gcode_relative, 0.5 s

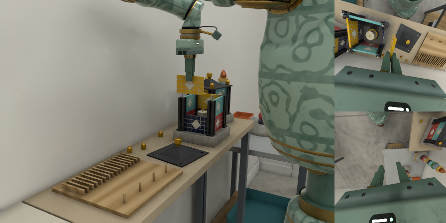R 361 -347 372, 1 0 -100, 78 62 1, 34. L 441 104 234, -1 0 -100, -47 88 1, 5. Base. Camera -383 701 379, 82 -51 -25, -53 -85 0

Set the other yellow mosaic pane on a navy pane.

T2 G91 G1 X8.8 Y-31.2 Z0.6 A0.0 B0.0 C0.0 S0.0
